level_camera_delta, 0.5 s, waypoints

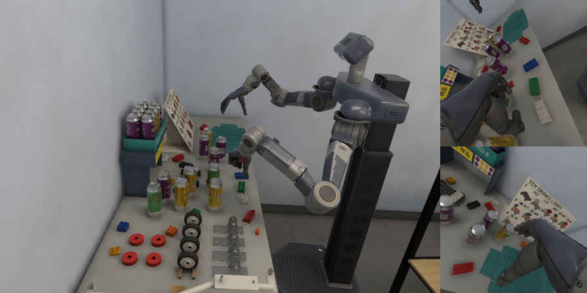R 104 501 1528, 0 100 0, -100 0 8, 96, tips 15 -12 123, 21 106 124, 4 106 125, -13 107 122, -28 104 102. L 126 619 1103, -1 100 0, 27 0 -96, 23, tips 17 -20 106, 17 -73 108, 6 -44 74, -10 -40 66, -21 -39 59. Base. Camera 1568, 3 42 91, 100 -6 0

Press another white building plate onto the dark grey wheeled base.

R500500500500500500500 L518583486500512499501t500500500i500500500m500500500l499500500
